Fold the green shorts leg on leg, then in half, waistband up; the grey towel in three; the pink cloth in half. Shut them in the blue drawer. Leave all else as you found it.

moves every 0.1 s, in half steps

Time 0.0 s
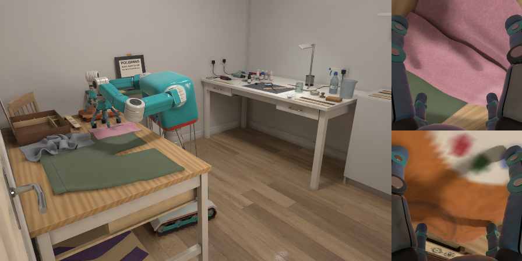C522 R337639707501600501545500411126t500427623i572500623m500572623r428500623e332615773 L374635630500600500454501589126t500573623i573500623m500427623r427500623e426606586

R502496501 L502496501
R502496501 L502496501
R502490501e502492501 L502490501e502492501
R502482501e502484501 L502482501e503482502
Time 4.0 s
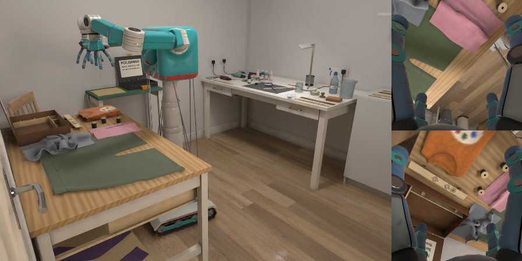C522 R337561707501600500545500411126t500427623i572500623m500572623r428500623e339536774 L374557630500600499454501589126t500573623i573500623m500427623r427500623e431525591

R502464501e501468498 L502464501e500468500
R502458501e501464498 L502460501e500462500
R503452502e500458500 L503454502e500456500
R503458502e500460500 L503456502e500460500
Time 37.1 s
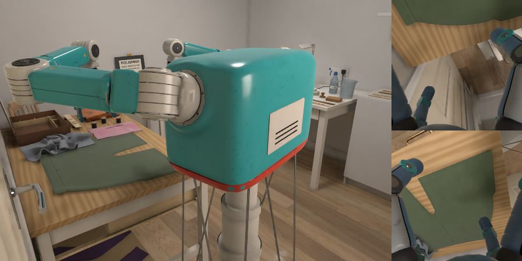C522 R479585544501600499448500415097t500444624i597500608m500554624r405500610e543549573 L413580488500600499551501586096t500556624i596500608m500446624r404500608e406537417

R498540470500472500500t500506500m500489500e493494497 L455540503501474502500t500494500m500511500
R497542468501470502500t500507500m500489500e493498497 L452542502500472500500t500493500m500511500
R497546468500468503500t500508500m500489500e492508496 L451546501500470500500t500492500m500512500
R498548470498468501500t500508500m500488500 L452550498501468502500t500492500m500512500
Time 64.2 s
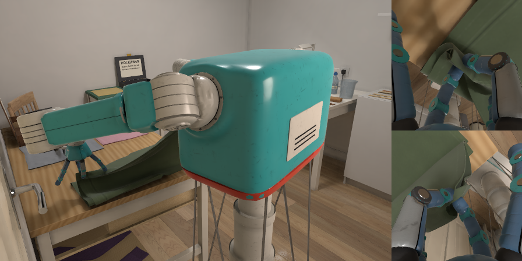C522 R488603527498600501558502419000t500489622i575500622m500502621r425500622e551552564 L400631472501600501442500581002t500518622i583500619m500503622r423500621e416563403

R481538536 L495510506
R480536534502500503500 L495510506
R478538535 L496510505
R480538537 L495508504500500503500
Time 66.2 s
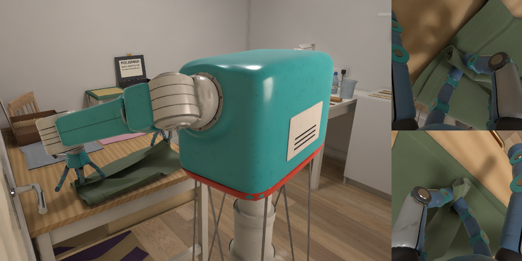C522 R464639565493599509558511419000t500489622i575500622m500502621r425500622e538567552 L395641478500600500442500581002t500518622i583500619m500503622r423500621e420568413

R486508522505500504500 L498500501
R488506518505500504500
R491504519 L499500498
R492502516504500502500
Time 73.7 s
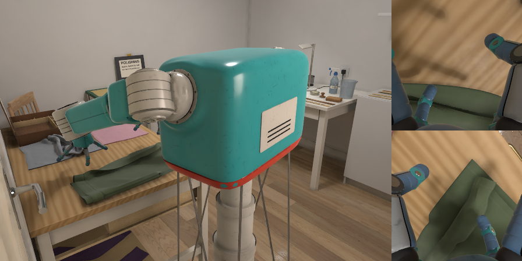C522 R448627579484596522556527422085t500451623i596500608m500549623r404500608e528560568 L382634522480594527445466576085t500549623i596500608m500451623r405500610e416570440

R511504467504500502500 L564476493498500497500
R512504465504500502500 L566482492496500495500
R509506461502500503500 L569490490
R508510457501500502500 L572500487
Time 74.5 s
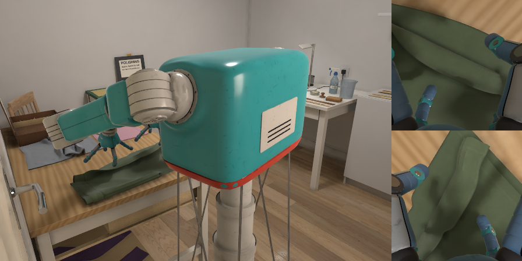C522 R452635563482595525555531423085t500451623i596500608m500549623r404500608e529565567 L410635518482595526445468577085t500549623i596500608m500451623r405500610e413573433

R501530487 L516524496
R502530496 L506522498
R500526500 L501520502
R498524501 L500520503
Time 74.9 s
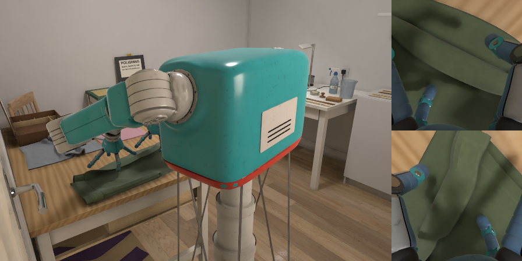C522 R452642561482595525555530422085t500451623i596500608m500549623r404500608e529569565 L412641518482595526444469577085t500549623i596500608m500451623r405500610e415576433

R500516500 L498512501
L500504500
hold
hold
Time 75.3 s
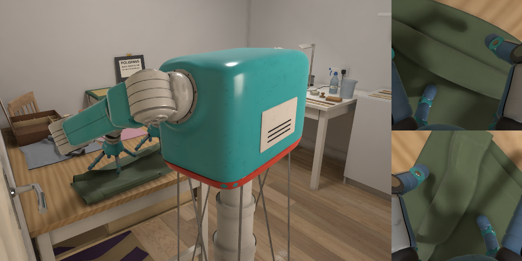C522 R452644562482595525555530422085t500451623i596500608m500549623r404500608e528571564 L412643518482595525445469577085t500549623i596500608m500451623r405500610e416577434

R500496500501500502500
R495496506 L496496505
R492496513503500500500 L492496513501500502500
R489496515504500502500 L488496518502500503500
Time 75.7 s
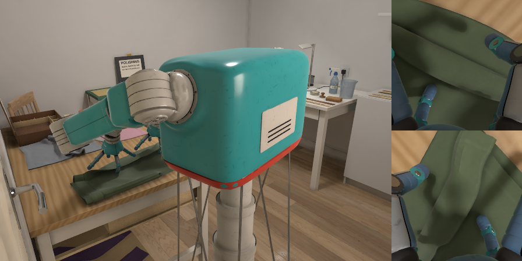C522 R450644563482595526555531423085t500451623i596500608m500549623r404500608e528570564 L411643519482595526445468577085t500549623i596500608m500451623r405500610e416577435

R487496517 L487496517504500502500
R487496519502500503500 L487496517504500502500
R487494519505500504500 L487496519504500502500
R488496521505500504500 L486494522504500505500
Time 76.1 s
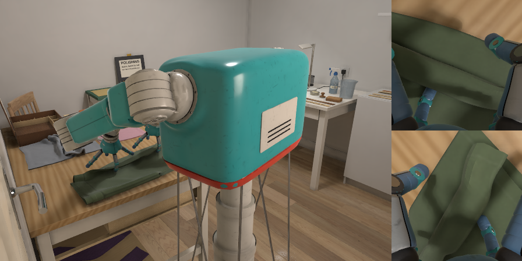C522 R448644567480594528555534423085t500451623i596500608m500549623r404500608e526570563 L408643523480594528445466576085t500549623i596500608m500451623r405500610e418577438

R485496521504500502500 L486494522505500504500
R484494522504500502500 L485494521505500504500
R485494521505500504500 L485496521504500502500
R486494522505500504500 L485494523505500504500
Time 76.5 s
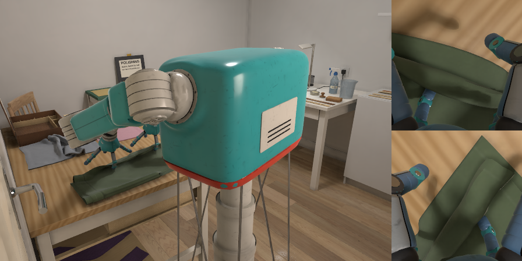C522 R444643572479593531554537425085t500451623i596500608m500549623r404500608e524570562 L405642528478593531446462575085t500549623i596500608m500451623r405500610e420576441

R485494523505500504500 L486494522505500504500
R484492522506500505500 L486494522506500505500
R484494522506500505500 L485494521506500505500
R485494523505500504500 L486492522505500504500
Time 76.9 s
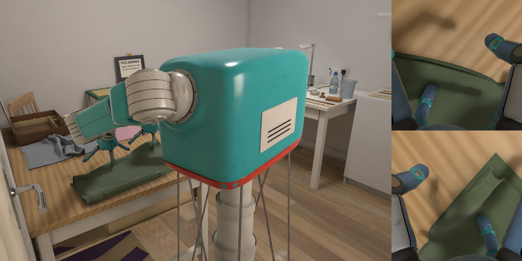C522 R440643577475590535553543426085t500451623i596500608m500549623r404500608e522570560 L401641534475590535447457574085t500549623i596500608m500451623r405500610e422575445

R486492522505500504500 L485492521505500504500
R486492518505500504500 L488494521505500504500
R487492519505500504500 L488492518505500504500
R487492519505500504500 L491492519505500504500
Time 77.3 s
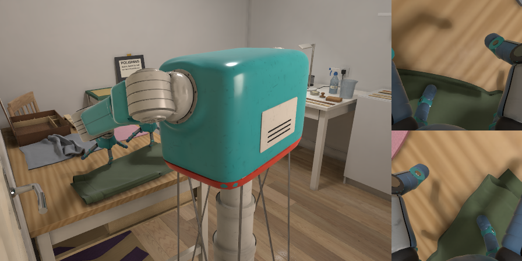C522 R437642582473589538552546428085t500451623i596500608m500549623r404500608e520570558 L398640538473589538448454572085t500549623i596500608m500451623r405500610e425574449

R488494518505500504500 L490492517505500504500
R489494515 L490494517505500504500
R491492514502500503500 L491494514
R493494507 L496494508501500502500
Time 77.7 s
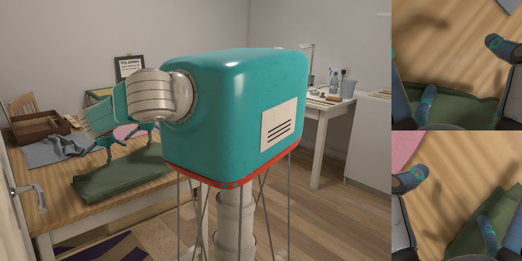C522 R434641586471587540550549429085t500451623i596500608m500549623r404500608e517570556 L396640542471587540449451571085t500549623i596500608m500451623r405500610e429574453

R498496501
hold
hold
R503482498498500497500 L502484496496500498500
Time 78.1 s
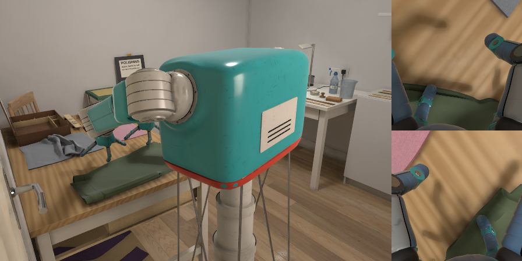C522 R434641586471587540550550429085t500451623i596500608m500549623r404500608e517570555 L395639542471587541449450570085t500549623i596500608m500451623r405500610e429573453

R505464496494500495500 L503468493494500495500
R505452494491500494500 L503456490491500494500
R509448491490500493500 L505452486488500494500
R512442489489500491500 L507446485487500492500
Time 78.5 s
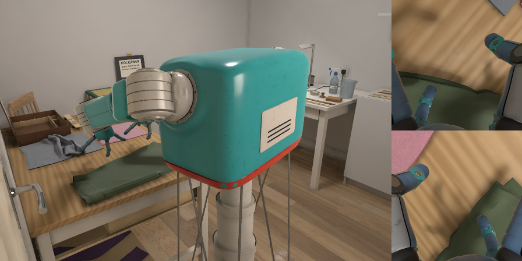C522 R434634585474590536552544427085t500451623i596500608m500549623r404500608e518565558 L396633541474590536448456573085t500549623i596500608m500451623r405500610e426569453

R517438486486500491500 L507444483487500489500
R523434481485500489500 L509438479485500489500
R528432477485500489500e518460524 L511436475485500489500
R536432472485500489500e523458528 L513434473485500489500
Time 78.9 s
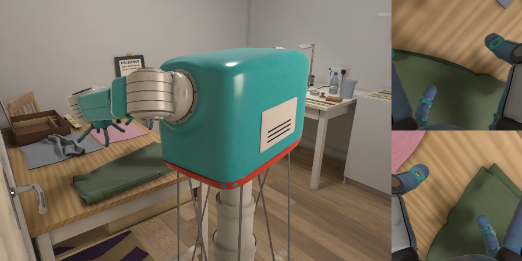C522 R439619581482595525555531423085t500451623i596500608m500549623r404500608e521557563 L398620536482595525445469577085t500549623i596500608m500451623r405500610e422562452

R545432467485500489500 L514434468485500489500
R554432461485500489500 L517432466483500490500
R558434458485500489500 L517434466483500490500
R563438457485500489500 L519438464485500489500
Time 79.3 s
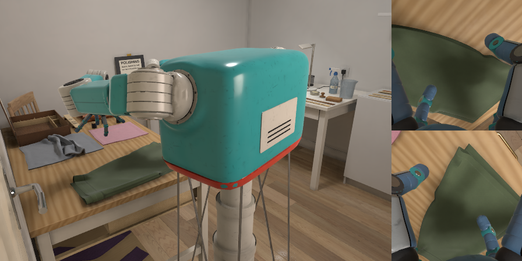C522 R448607575489598516557519420085t500451623i596500608m500549623r404500608e528550570 L401608530489598515443481580085t500549623i596500608m500451623r405500610e419555450

R564442456485500489500 L520440463486500491500
R563446454486500491500 L518444463486500491500
R562452456487500489500 L517448466489500491500
R556458462489500491500 L517456468490500493500
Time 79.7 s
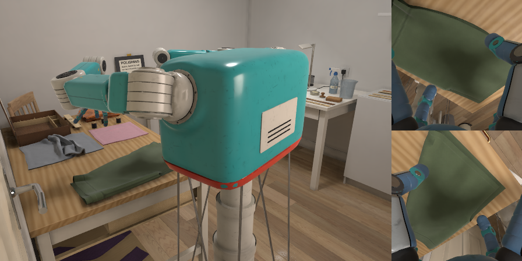C522 R462595565496600505558507419085t500451623i596500608m500549623r404500608e537545575 L405596522496600505442494581085t500549623i596500608m500451623r405500610e415549447

R547466466491500494500 L515464472491500494500
R529480479495500496500 L510478483
hold
R502496499
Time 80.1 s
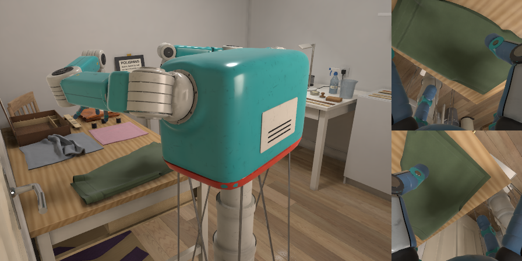C522 R470590559500600500558501419085t500451623i596500608m500549623r404500608e541544577 L408590518499600500442499581085t500549623i596500608m500451623r405500610e414547446

hold
L502496499
hold
B500500498
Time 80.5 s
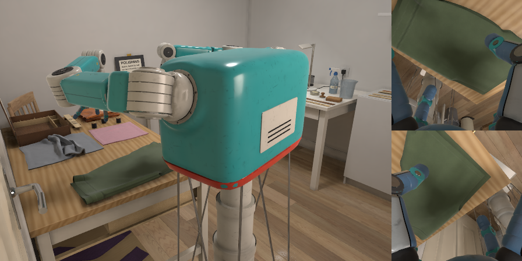C522 R470590560500600500558500419085t500451623i596500608m500549623r404500608e540544577 L408590518500600500442500581085t500549623i596500608m500451623r405500610e414547446

B499500494
B498500486
B497500478
L504496499 B496499471
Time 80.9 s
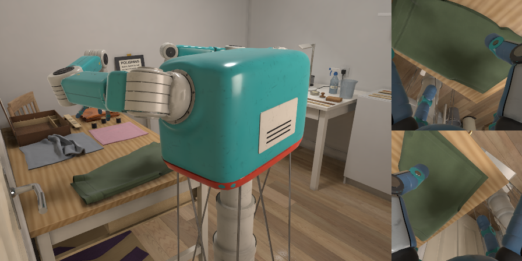C522 R474590561500600500556500417085t500451623i596500608m500549623r404500608e545544575 L410590521500600500445500583085t500549623i596500608m500451623r405500610e414547449

B494498465
B493497458
R504498499 B493496451
L503498500 B492494444
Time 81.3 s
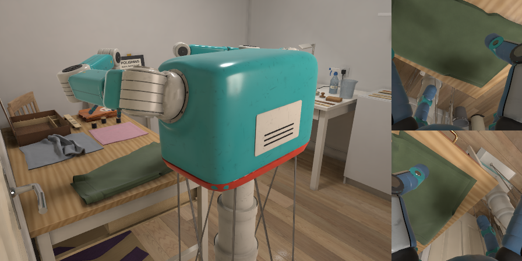C522 R488590563500600500546500411085t500451623i596500608m500549623r404500608e560544570 L420590531500600500454499589085t500549623i596500608m500451623r405500610e417547459

B490493438
R500496500 B489491430
R501496499500502500500 L503496500 B489489422
R503496500 B488487416
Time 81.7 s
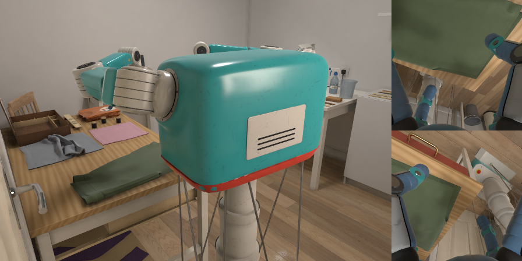C522 R506590564500600500533500406085t500451623i596500608m500549623r404500608e582544560 L435590542500600500467499594085t500549623i596500608m500451623r405500610e422547474

L502496501 B487485410
L501496498 B487483403
R501496498 B488481398
B488479393
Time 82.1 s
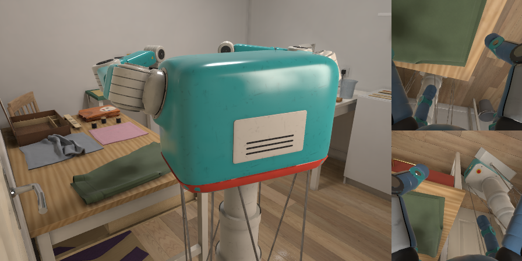C522 R536590561500600500510500401085t500451623i596500608m500549623r404500608e606544541 L461590556500600501490499599085t500549623i596500608m500451623r405500610e432547490

R502498501 L502498501 B488477389
B489474388
B491471390
B491469389
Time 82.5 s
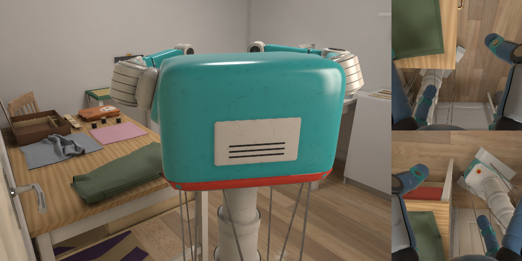C522 R563590552500600500489500401085t500451623i596500608m500549623r404500608e629544515 L488590563500600501511499599085t500549623i596500608m500451623r405500610e448547508

B491467390
B491464393
R500496498 B492462396
B492459399
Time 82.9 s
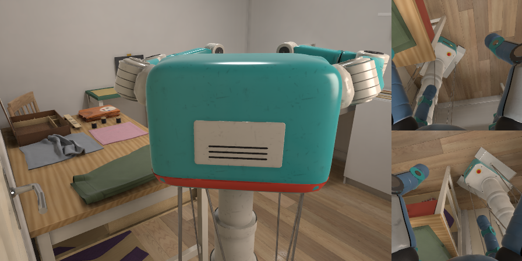C522 R593590535500600500461500408085t500451623i596500608m500549623r404500608e645544485 L524590566500600501538499592085t500549623i596500608m500451623r405500610e468547523

B492456407
B492454415
B492452416
B492449422
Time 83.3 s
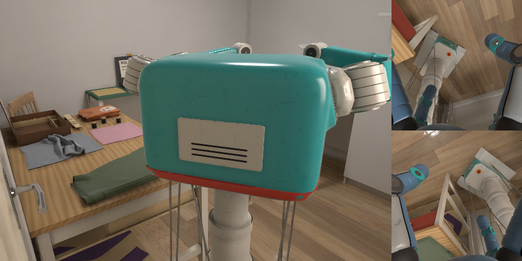C522 R612590518500600500442500418085t500451623i596500608m500549623r404500608e652544457 L552590563500600501557499582085t500549623i596500608m500451623r405500610e488547533

B493446434
R496496501 B494444439
B494442450
L502496499 B495439471
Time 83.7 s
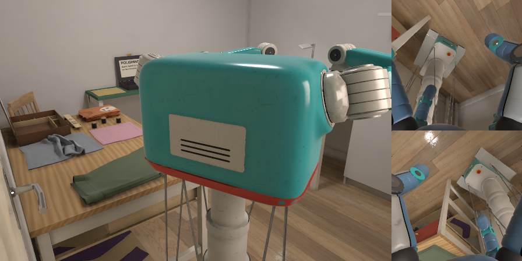C522 R626590502500600500429500429085t500451623i596500608m500549623r404500608e654544436 L575590556500600501571500571085t500549623i596500608m500451623r405500610e505547538

R493496503 B495438474
B495437471
L503496494 B496435486
R500500500500498500500 L501500502 B497434500
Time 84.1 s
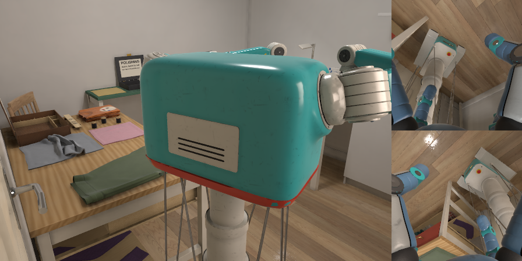C522 R631590495500600500425500434085t500451623i596500608m500549623r404500608e654544427 L583590553500600501575500566085t500549623i596500608m500451623r405500610e512547540

R492496502 B500434502
L494496497 B508434504
B520433517
B529433521
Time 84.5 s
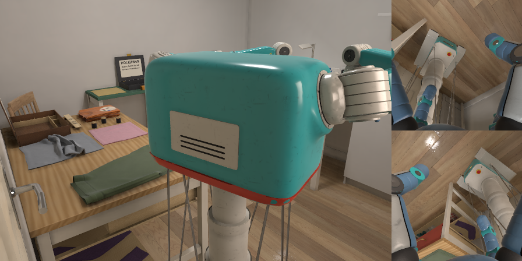C522 R635590496500600501423501436085t500451623i596500608m500549623r404500608e657544428 L590589555500600501577499563085t500549623i596500608m500451623r405500610e519547545

B538434522
B546435522
B553436522
R501498502 B558437523
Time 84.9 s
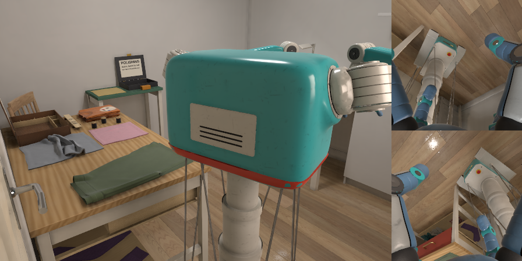C522 R648590513500600500423500436085t500451623i596500608m500549623r404500608e670544444 L602590572500600501577499563085t500549623i596500608m500451623r405500610e531547561

L499498503 B562438523
B565440523
B565441523
B563442524
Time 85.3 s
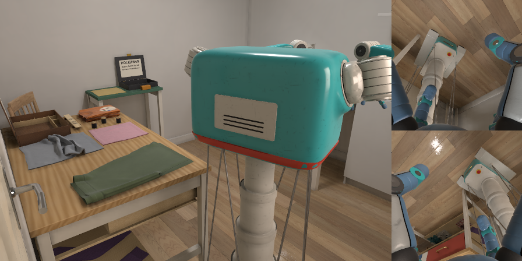C522 R666590536500600500423500436085t500451623i596500608m500549623r404500608e687544467 L620590595500600500577500563085t500549623i596500608m500451623r405500610e549547584

B560443524
B555444524
B548445524
R496496498 B539445524
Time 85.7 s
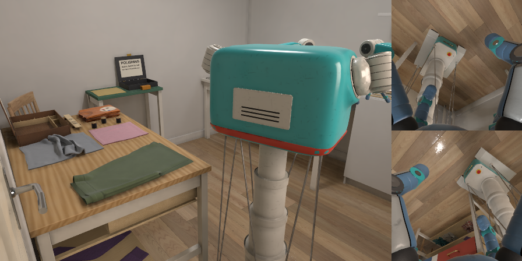C522 R681590555500600500423500436085t500451623i596500608m500549623r404500608e702544486 L635590615500600500577500563085t500549623i596500608m500451623r405500610e564547603

B530446524
B520446524
B509446525
hold
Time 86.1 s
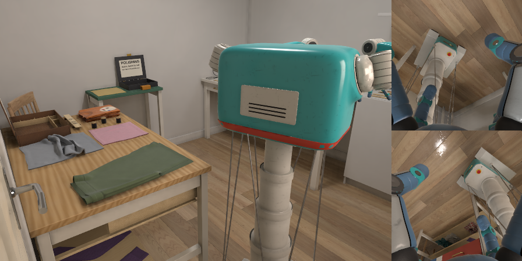C522 R687590564500600500423500436085t500451623i596500608m500549623r404500608e708544494 L641590623500600500577500564085t500549623i596500608m500451623r405500610e569547611

hold
hold
R504498498
hold
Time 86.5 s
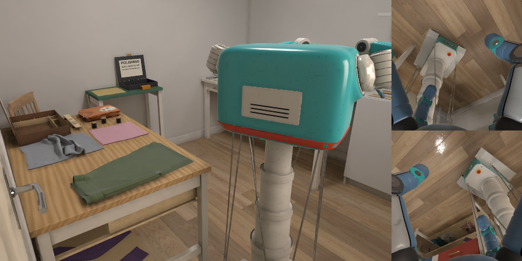C522 R683590568500600500426500432085t500451623i596500608m500549623r404500608e708544500 L635590625500600500574500567085t500549623i596500608m500451623r405500610e564547610

hold
hold
hold
hold
